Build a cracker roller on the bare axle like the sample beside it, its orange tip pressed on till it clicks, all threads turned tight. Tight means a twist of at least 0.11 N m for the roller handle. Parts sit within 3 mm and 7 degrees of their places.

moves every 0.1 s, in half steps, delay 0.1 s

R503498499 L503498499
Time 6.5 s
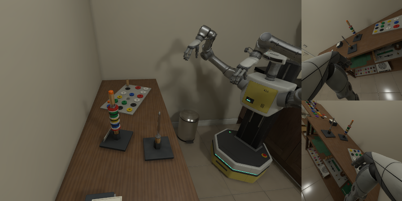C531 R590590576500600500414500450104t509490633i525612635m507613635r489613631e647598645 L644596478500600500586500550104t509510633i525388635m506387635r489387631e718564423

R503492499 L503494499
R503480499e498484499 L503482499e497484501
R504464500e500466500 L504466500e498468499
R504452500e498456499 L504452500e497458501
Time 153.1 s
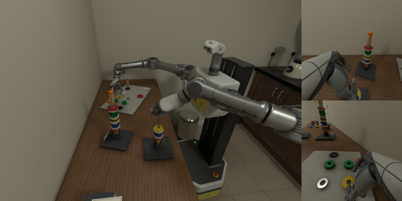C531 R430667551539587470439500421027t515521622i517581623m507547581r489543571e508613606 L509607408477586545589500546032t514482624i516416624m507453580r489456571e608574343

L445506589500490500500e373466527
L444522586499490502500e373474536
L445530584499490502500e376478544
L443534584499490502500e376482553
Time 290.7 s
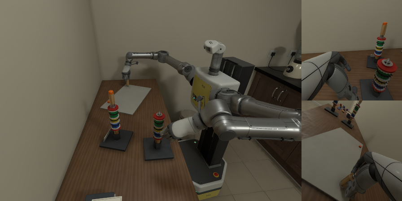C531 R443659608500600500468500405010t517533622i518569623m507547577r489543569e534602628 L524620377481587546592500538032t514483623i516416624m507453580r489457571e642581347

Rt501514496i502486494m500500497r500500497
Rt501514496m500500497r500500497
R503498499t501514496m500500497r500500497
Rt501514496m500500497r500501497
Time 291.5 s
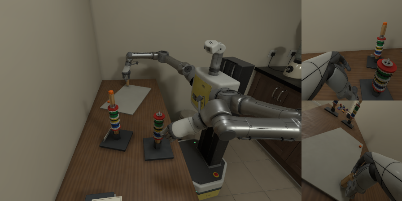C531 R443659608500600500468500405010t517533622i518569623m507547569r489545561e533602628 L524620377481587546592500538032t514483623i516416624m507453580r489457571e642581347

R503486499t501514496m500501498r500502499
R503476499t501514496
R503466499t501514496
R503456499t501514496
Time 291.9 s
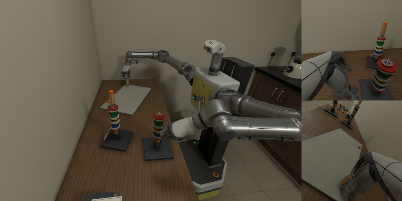C531 R443654608500600500468500405010t517533622i518569623m507548567r489547560e534601628 L524620377481587546592500538032t514483623i516416624m507453580r489457571e642581347

R503462499t501514496
R503478499t501514496
R502494501t501514495
Rt501514495
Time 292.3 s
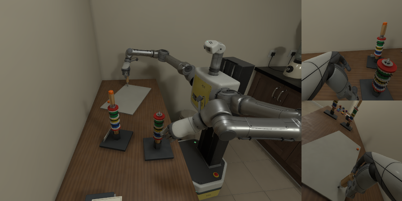C531 R443650608500600500468500405010t517533622i518569623m507548567r489547560e534600628 L524620377481587546592500538032t514483623i516416624m507453580r489457571e642581347

Rt501514496
Rt501514496
R504494496t501514496
R509480482t501514496
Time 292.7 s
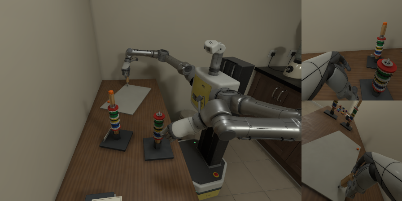C531 R443650608500600500468500405010t517533622i518569623m507548567r489547560e534600628 L524620377481587546592500538032t514483623i516416624m507453580r489457571e642581347

R516464463500498500500t501514496e508478502
R526454435t501514495
R531452410500496500500t501514495
R535454401t501514495
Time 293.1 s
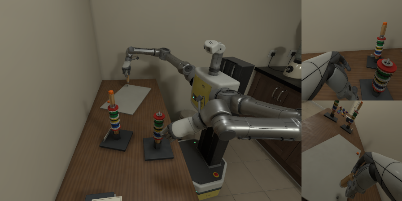C531 R447642595500600500470500405010t517533622i518569623m507548567r489547560e537595629 L524620377481587546592500538032t514483623i516416624m507453580r489457571e642581347

R536458400500496500500t501514496
R537460398t501514496
R537460398497496501500t501514496
R537462398497496501500t501514496
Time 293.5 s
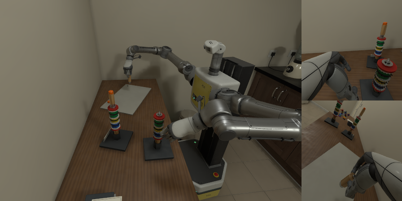C531 R455634573500600501472501404010t517533622i518569623m507548567r489547560e539591629 L524620377481587546592500538032t514483623i516416624m507453580r489457571e642581347

R537462398497496501500t501514495e485492490
R537464398498496499500t501514495e478488485
R537466398498496499500t501514495i502487495e471494481
R537466398498496499500t501514496
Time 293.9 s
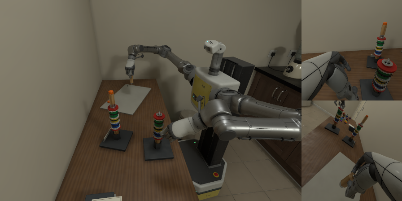C531 R462627552500600501475501403010t517533622i518569623m507548567r489547560e535589627 L524621377481587546592500538032t514483623i516416624m507453580r489457571e642581347

R537466398t501514496
R537466398498496499500t501514496
R537468398t501514495
R537468398497496501500t501514495
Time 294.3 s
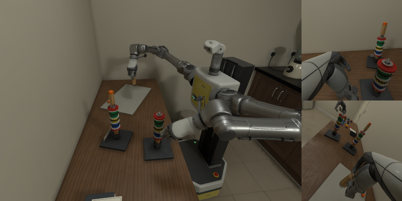C531 R469620530500600501477501403010t517533622i518569623m507548567r489547560e526590620 L524620376481587546592500538032t514483623i516416624m507453580r489457571e642581347

R539468399497496501500t501514495e448490452
R539468399498496499500t501514495e446488447
R536468400500496500500t501514495e443488439
R537470398499496502500t501514495e444486432
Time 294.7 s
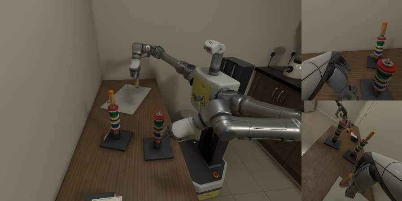C531 R478613505500600501480501402010t517533622i518569623m507548567r489547560e514587609 L524621376481587546592500538032t514483623i516416624m507453580r489457571e642581347

R537468398497496501500t501514496
R539468399t501514496
R538470400498496499500t501514495
R538470400t501514495
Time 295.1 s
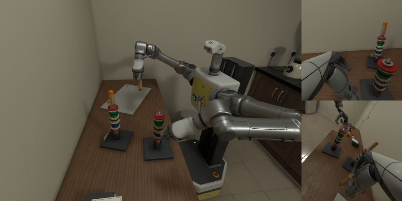C531 R485607485500600500483501402010t517533622i518569623m507548567r489547560e503583592 L524621376481587546592500538032t514483623i516416624m507453580r489457571e642581347

R536468400499496502500t501514495e465470409
R538470400499496502500t501514495
R539470399497496501500t501514495
R538470400t501514495
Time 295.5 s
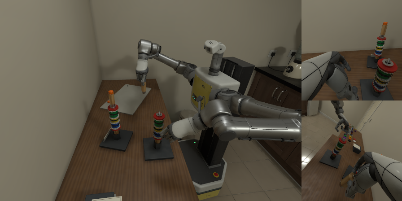C531 R493600460500600501486501401010t517533622i518569623m507548567r489547560e497577572 L524621376481587546592500538032t514483623i516416624m507453580r489457571e643581347

R536470400497496501500t501514496
R536470400t501514496
R536470400497496501500t501514495e501470398
R538470400t501514495
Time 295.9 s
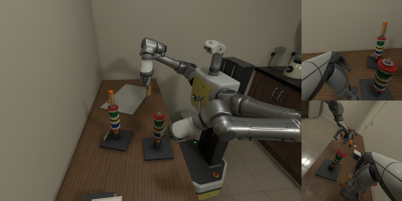C531 R500595441500600501488501401010t517533622i518569623m507548567r489547560e495571550 L524621376481587546592500538032t514483623i516416624m507453580r489457571e643581347

R538470400497496501500t501514495
R536472400t501514495
R536476400498496499500t501514495
R533484409t501514495
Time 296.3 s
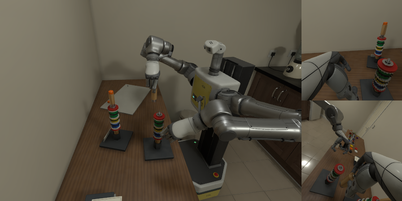C531 R507590419501600501490501400010t517533622i518569623m507548567r489547560e499566528 L524621376481587546592500538032t514483623i516416624m507453580r489457571e642581347

R529492423497498501500t501514495e527488422
R520500445t501514496
R514504467t501514496
R506502487t501514495
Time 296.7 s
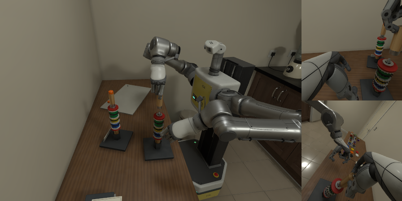C531 R512590405500600500491500400010t517533622i518569623m507548567r489547560e504564515 L524621376481587546592500538032t514483623i516416624m507453580r489457571e642581347

Rt501514495
R498498504t501514495
Rt501514495
Rt501514495
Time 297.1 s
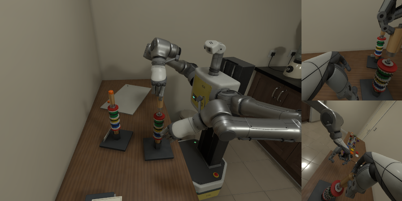C531 R512590405500600500491500400010t517533622i518570623m507548567r489547560e504565515 L524621376481587546592500538032t514483623i516416624m507453580r489457571e642581347

Rt501514495
R502498505t501514495
R501498507t501514495
Rt501514495
Rt501514496
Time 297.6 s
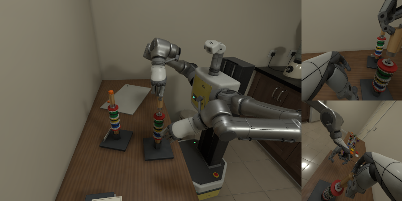C531 R512590405500600500491500400010t517533622i518570623m507548567r489547560e503565515 L524621376481587546592500538032t514483623i516416624m507453580r489457571e642581347

Rt501514496
Rt501514495
R504502504t501515495i503485494
R507510508t501515494i503484493
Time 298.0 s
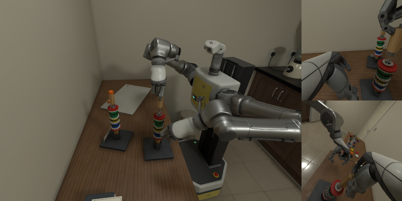C531 R512590405500600500491500400010t517533622i518569623m507548567r489547560e503565515 L524621376481587546592500538032t514483623i516416624m507453580r489457571e642581347

R506514510t501515495
R503512504t501516495
R500510500t501516495
R501508498t501516495
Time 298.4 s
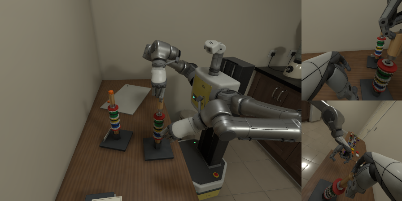C531 R512593406500600500491500400010t517533622i518569623m507548567r489547560e502566516 L524621376481587546592500538032t514483623i516416624m507453580r489457571e642581347

R500504500t501516494
R499502502t501516494
R499504502t501516494
R501506503t501515495
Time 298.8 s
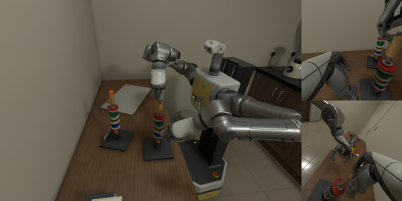C531 R512595405500600500491500400010t517533622i518569623m507548567r489547560e502567516 L524621376481587546592500538032t514483623i516416624m507453580r489457571e642581347

R503506504t501515495
R504504506t501516495
R504504506500520500500t501516495
R503500504502558501500t501516495
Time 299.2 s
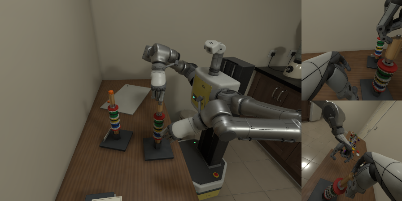C531 R512596406500600500486500401010t517533622i518569623m507548567r489547560e502567516 L524621376481587546592500538032t514483623i516416624m507453580r489457571e642581347

R504500502502584501500t501516495
R504500502499594502500t501516495e549438473
R502500501499596502500t501516495
R501500503500596500500t501516495
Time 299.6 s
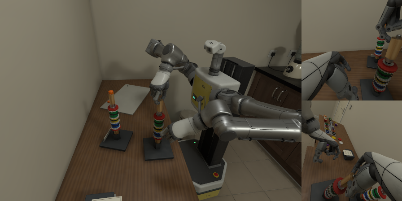C531 R512596405500600500429500429010t517533622i518569623m507548567r489547560e511555512 L524621376481587546592500538032t514483623i516416624m507453580r489457571e642581347

R501500503502576501500t501516495
R501500503501538503500t501516495
Rt501516495
Rt501516495
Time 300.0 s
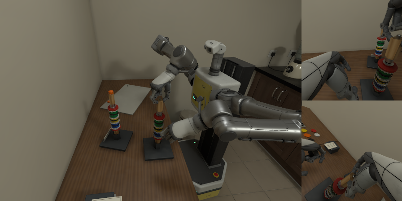C531 R512596405500600500410500457010t517533622i518569623m507548567r489547560e517551506 L524621376481587546592500538032t514483623i516416624m507453580r489457571e642581347

Rt501516495
Rt501516495
R504500502t501516495
Rt500508497i501492497
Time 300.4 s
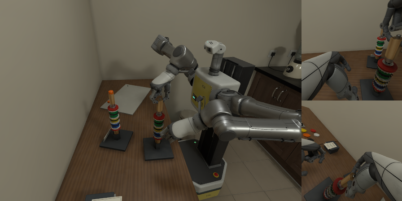C531 R512596405500600500410500457010t517533622i518569623m507548567r489547560e517551506 L524621376481587546592500538032t514483623i516416624m507453580r489457571e642581347

R501500503500496500500t500499500i500499500
R501500503500492500500i500501500
R503500504500490500500
R503500504500466500500t500499500i500501500e479512521
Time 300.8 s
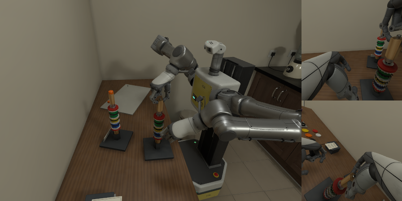C531 R512597405500600501413500451013t516531622i518571624m507548567r489547560e516551506 L524621376481587546592500538032t514483623i516416624m507453580r489457571e642581347

R501498503500428500500i500501500
R500498504498398499500t499496500i499504500
R500498504499388497500
R501496503499386497500
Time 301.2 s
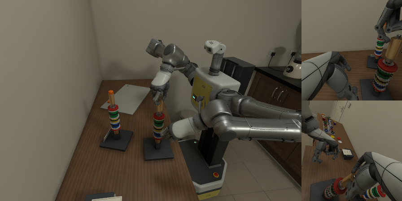C531 R512597406500600501458501409018t516528622i517575624m507548567r489547560e505561515 L524620376481587546592500538032t514483623i516416624m507453580r489457571e642581347

R502496501498386499500m500499504r500499503
R502496501498388499500i500499500m500499506r500499506
R502498501498388499500m500500506r500499506
R502498501499386497500t501504500i501497500m500500509r500498508
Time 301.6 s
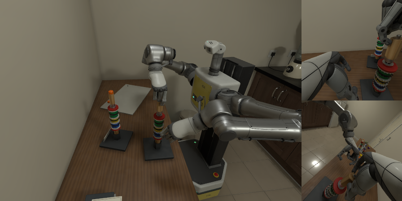C531 R512596405499600500538501407018t516527622i517574624m507547573r489545566e500576510 L524621376481587546592500538032t514483623i516416624m507453580r489457571e643581347

R502498501501386498500t501505500i501495500
R504498502501410498500t501505500i501495500e556500409
R507500504501454498500t501505500i500495500
Rt500503499i500498499
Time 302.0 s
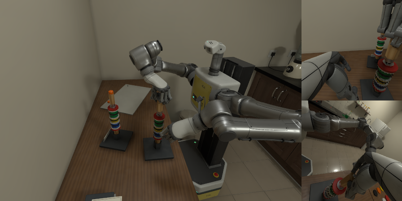C531 R512597405500600500584500446012t516531623i518570624m507547580r489544571e508579494 L524621376481587546592500538032t514483623i516416624m507453580r489457571e642581347

R501498507t500508497i501492496m500500498r500500498
R500498504500522500500t501513495i503486493m500500496r500500497
R502496501500560500500t501515495i503485493r500500497
R503496504500588500500t501515495m500500497r500500497
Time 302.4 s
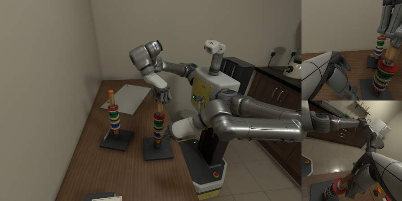C531 R512597405500600500572500431010t517532622i519569623m507547576r489544569e505579499 L524621376481587546592500538032t514483623i516416624m507453580r489457571e642581347

R504496506499596502500t501515496m500500497r500500497
R504496504497598501500t501515496m500500497r500500497e486454569
R504496502497598501500t501515495m500500497r500500497
R504496502498598499500t501515495m500500497r500501497
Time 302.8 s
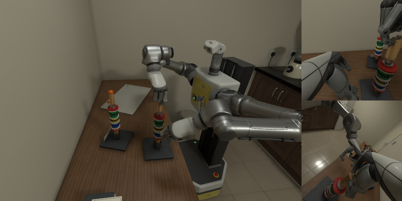C531 R512597405500600501511501401009t517533622i519569623m507547573r489544565e501570514 L524620376481587546592500538032t514483623i516416624m507453580r489457571e643581347

R504496502498598499500t501515495m500500497r500501497
R504496502497598501500t501515495m500500497r500501497
R504496502499598502500t501515495m500501497r500501498e553432475
R504496502499598502500t501515495
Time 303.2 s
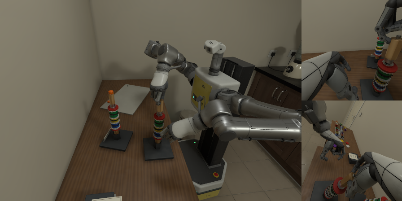C531 R512597405501600501443501418010t517533622i519569623m507548569r489545561e509556514 L524621376481587546592500538032t514483623i516416624m507453580r489457571e642581347

R504496502499598502500t501515495r500502499
R501496503499576502500t501515495
R501496503501540503500t501515495
R501496503501512503500t501515495
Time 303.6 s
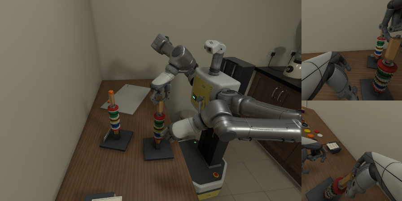C531 R512597405500600500409501458010t517533622i519569623m507548568r489547560e518549506 L524621376481587546592500538032t514483623i516416624m507453580r489457571e642581347

Rt501515495
Rt501515495
Rt501515495
Rt501515495
R504494502t501515495
Rt501515495
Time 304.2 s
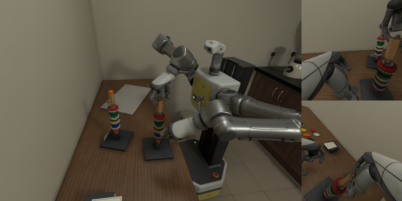C531 R512597405500600500410500457010t517533622i519569623m507548568r489547560e519549505 L524621376481587546592500538032t514483623i516416624m507453580r489457571e642581347

Rt501515495i502486494
Rt501515495
Rt501515495
Rt501511497i501489496
R503494504500496500500t500504499i500496499
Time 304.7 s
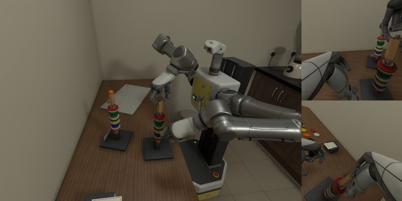C531 R512597405500600500410500457010t517533622i518569623m507548568r489547560e519549505 L524621376481587546592500538032t514483623i516416624m507453580r489457571e642581347

R503496504500492500500t500499500i501500500
R501496503500490500500i501500500e497500505
R501496503500482500500t500499499i500501499
R503498504500446500500
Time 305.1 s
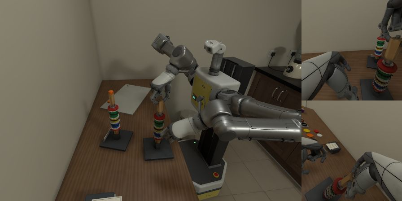C531 R512596405500600501414500450013t516530622i519571624m507548568r489547560e518549507 L524620376481587546592500538032t514483623i516416624m507453580r489457571e642581347

R503500504498410499500t500498499i500503499
R497500505498392499500t500497500i500503500
R497500505499386497500
R501498503499386497500m500499502r500499502
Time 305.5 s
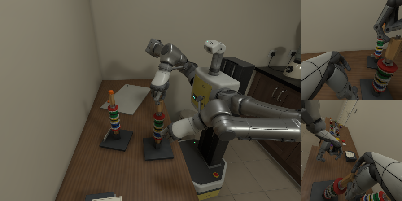C531 R512596405499600501469501405017t516528622i518574623m507548568r489547560e505562516 L523621377481587546592500538032t514483623i516416624m507453580r489457571e642581347

R502498501498386499500m500499505r500498504
R503498499498386499500m500500506r500499506
R502500501501386498500t500501501i499499501m500500510r500497509
R503500504501386498500t501504501i500496501r500498507
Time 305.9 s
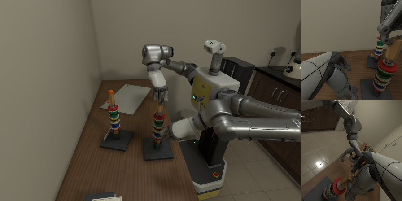C531 R512596405499600500549501413017t516527622i518574623m507548575r489545567e501576507 L524621376481587546592500538032t514483623i516416624m507453580r489457571e643581347

R505500503501394498500i500495500e557512394
R507500504501432498500t501505500i501494500
R507500504501472498500t500501500i500494500
Rt500504499i500496499
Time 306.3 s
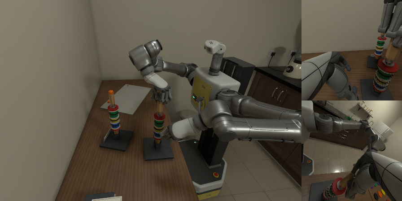C531 R513596405500600499586499448012t516531623i518570625m507547580r489543571e509578493 L524621376481587546592500538032t514483623i516416624m507453580r489457571e642581347

R500498504502506501500t501510497i502491496m500500497r500500497
R501498503502542501500t502517495i503487493
R501498503499578502500t502517494i503486493m500500496r500500497
R503498508499594502500t501518494i502485493m500500497r500500497e460478590
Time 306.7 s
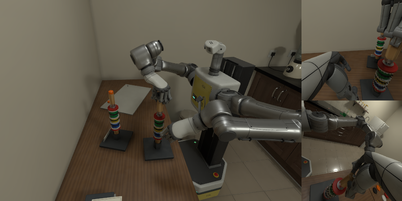C531 R512596405499600501568501426010t517532622i519568624m507547577r489543568e504578501 L524621376481587546592500538032t514483623i516416624m507453580r489457571e642581347

R504498506498598499500t502517494m500500497r500500497
R505496503498598499500t502517494m500500497r500500497
R504498502498598499500t502517495m500500497r500501497
R504498502497598501500t502517495m500500497r500501497
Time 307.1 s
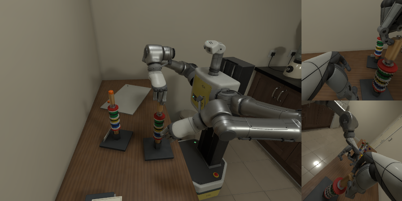C531 R512597405500600501503501400010t517532622i518568623m507548573r489544564e502567515 L524621376481587546592500538032t514483623i516416624m507453580r489457571e643581347

R504496502497598501500t502517495m500500497r500501497e539424506
R504498502499598502500t502517494m500500497r500501498
R504498502499600502500t502517494m500501497r500501498
R504498502499600502500t502517494r500501499
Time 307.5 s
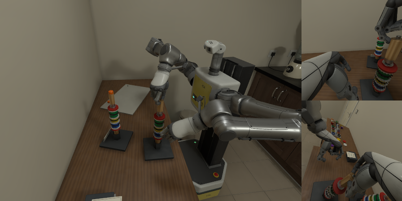C531 R512597405501600501437501423010t517532622i518568623m507548569r489545561e511553514 L524621376481587546592500538032t514483623i516416624m507453580r489457571e642581347

R503498504499592502500t502517494r500501499e568456440
R501496503499560502500t502517494
Rt502517495
Rt502517494
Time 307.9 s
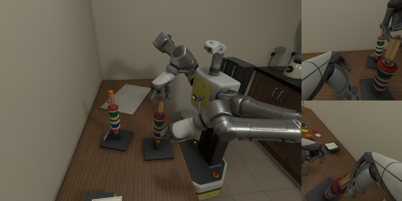C531 R512597405500600500410500457010t517532622i518568623m507549568r489546560e520547506 L524621376481587546592500538032t514483623i516416624m507453580r489457571e642581347

Rt502517494
Rt502517494
Rt502517494
R504498502500498500500t500509498i501492497
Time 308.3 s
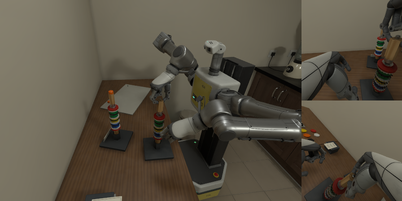C531 R512597405500600500410500457010t517532622i518568623m507549568r489546560e521547506 L524621376481587546592500538032t514483623i516416624m507453580r489457571e642581347

R503498504500494500500t500500499i500499500
R502498505500492500500t500499500i500501500
R501498503500492500500
R502498501500468500500t500499500i500501500
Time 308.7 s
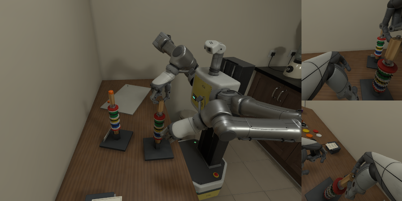C531 R512596405500600500412500453013t516530622i518570624m507549568r489546560e519547507 L524621376481587546592500538032t514483623i516416624m507453580r489457571e642581347

R504498502500426500500
R500498504500398500500t499496500i499504500m500500501r500500501e432556551
R497498505498388499500t499496499i499505499m500499506r500498505
R500498504499388497500t500497500i500504499m500498508r500499506
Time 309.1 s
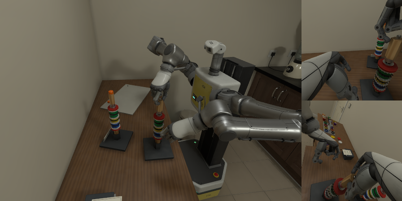C531 R513596405499600501458500409018t516527622i517574624m507548570r489546562e508557516 L524620376481587546592500538032t514483623i516416624m507453580r489457571e642581347

R501498503499388497500t500499500i500501500m500499508r500499506
R502498501498386499500t500501500m499500506r500499506
R502498501498386499500
R501498503501386498500t500503500i500497500m500500503r500499503
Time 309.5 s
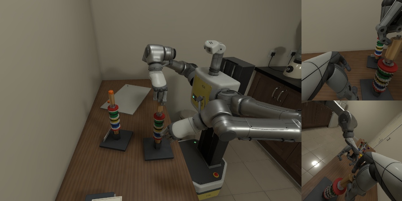C531 R512596405499600500538500407019t516526622i517575624m506547579r489544570e501574510 L524621376481587546592500538032t514483623i516416624m507453580r489457571e643581347

R503500504501386498500t501505500i501495500
R505502503501410498500i501495500r500500501e551510405
R507500504501454498500t501505500i501495500
Rt500499500i500495500
